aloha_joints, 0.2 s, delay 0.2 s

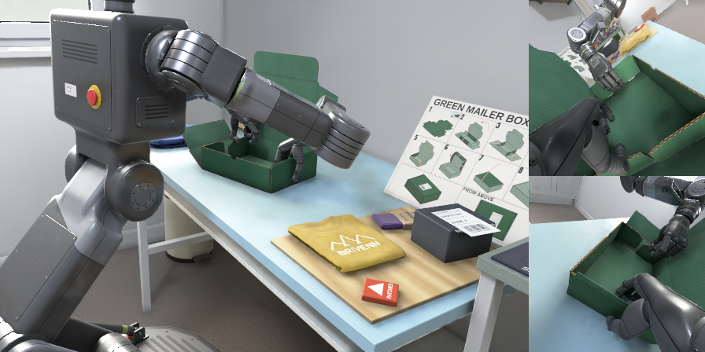R joints 58 40 -65 89 93 -70 -52, 448 -129 788, -6 -4 -100, -3 100 -4, 30, tips 15 27 124, 21 71 125, 4 73 124, -12 71 122, -28 70 109. L joints 47 30 -41 88 82 -77 -52, 482 87 825, 2 -12 -99, -5 99 -12, 27, tips 15 -18 106, 16 -76 107, 6 -44 74, -10 -41 66, -21 -39 60. Torso joints 262. Base. Camera -557 -943 1253, 70 63 -34, 68 -73 4
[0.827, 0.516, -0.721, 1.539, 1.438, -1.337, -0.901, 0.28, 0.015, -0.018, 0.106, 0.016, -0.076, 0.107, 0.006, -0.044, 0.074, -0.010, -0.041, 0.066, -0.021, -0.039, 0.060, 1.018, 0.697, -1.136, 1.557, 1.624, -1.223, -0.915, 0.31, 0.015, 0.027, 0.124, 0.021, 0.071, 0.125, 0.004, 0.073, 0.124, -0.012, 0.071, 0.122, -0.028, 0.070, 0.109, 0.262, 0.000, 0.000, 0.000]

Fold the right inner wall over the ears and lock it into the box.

[0.813, 0.511, -0.716, 1.510, 1.452, -1.327, -0.940, 0.30, 0.015, -0.016, 0.107, 0.016, -0.076, 0.108, 0.006, -0.044, 0.074, -0.010, -0.041, 0.067, -0.021, -0.039, 0.060, 1.021, 0.692, -1.151, 1.547, 1.603, -1.235, -0.906, 0.27, 0.015, 0.029, 0.123, 0.021, 0.068, 0.124, 0.004, 0.072, 0.124, -0.012, 0.070, 0.122, -0.028, 0.070, 0.109, 0.261, 0.000, 0.000, 0.000]
